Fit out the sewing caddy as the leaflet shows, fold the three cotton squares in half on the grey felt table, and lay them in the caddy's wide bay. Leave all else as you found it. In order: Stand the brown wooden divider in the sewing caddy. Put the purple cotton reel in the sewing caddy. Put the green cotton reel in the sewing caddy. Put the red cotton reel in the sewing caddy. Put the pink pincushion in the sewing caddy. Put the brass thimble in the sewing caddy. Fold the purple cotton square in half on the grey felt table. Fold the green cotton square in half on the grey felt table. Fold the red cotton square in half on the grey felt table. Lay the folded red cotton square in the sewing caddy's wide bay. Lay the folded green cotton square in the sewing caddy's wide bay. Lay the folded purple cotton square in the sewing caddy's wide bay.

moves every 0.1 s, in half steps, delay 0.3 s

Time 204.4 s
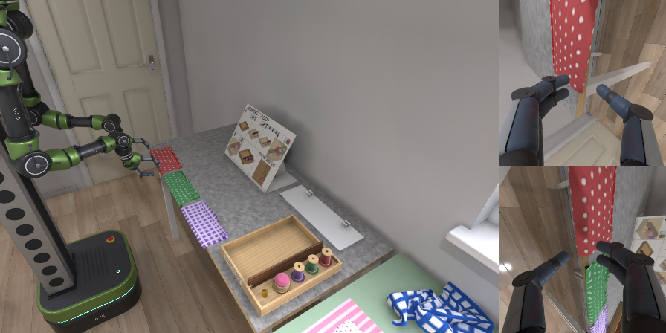C534 R381705551566565537557424532040t500471645i512528647m488528647e307637466 L357705594566565538443576468040t500529645i512473646m488472647e246637570

R524500515499500502500t500504499i500497499m500496499 L527498514499500502500t500496499i500502499m500503499
R512494508497500505500t500503500i500496500m500496500 L512494506496500507500t500497500i500503500m500503500
R502492501494500511500t500502500i500498500m500498500 L504492502494500511500t500498500i500501500m500502500
R500490500494500512500t500504499i500497499m500497499 L498490499494500512500t500497499i500503500m500503500
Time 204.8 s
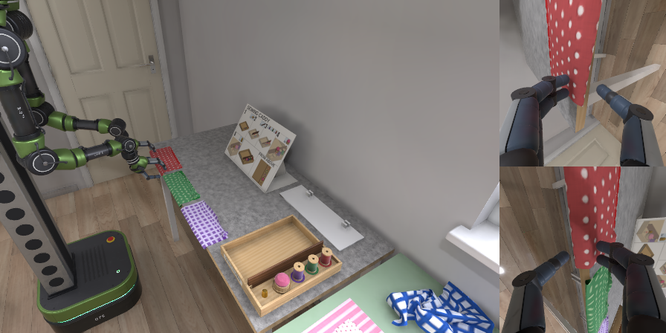C534 R388710554568562539554422531040t500471645i512528647m488528647e310638471 L363709598568562539446578469040t500529645i512473646m488472647e252637571

R498490499493500514500t500504500i500496500m500496500 L498490499493500514500t500496500i500504500m500505500
R498490499493500514500i500496500m500495500 L498490499491500513500
R498490499491500513500t500503501i500496501 L498490499491500513500t500497501i500504501m500504501
R498488499491500513500t500504500i500496500m500495500 L498490499493500514500t500496500i500504500m500504500
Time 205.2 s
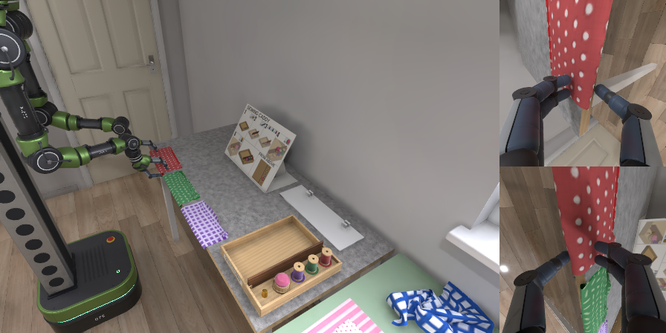C534 R389709555565566537557425533033t500474645i512525646m488524646e312638474 L364709599565566537442575468034t500526645i512475646m488475646e255638571

R496488498491500513500t500504500i500495500m500495500 L498488499493500514500t500496500i500504500m500505500
R496488498493500514500t500505500i500495500m500495500 L496488498493500514500t500495500i500505500m500506500
R496490498493500514500t500504500i500495500m500496500 L495490497493500514500t500496500i500504500m500505500
R496490498493500514500t500504500i500495500m500495500 L496490498493500514500t500496500i500504500m500505500
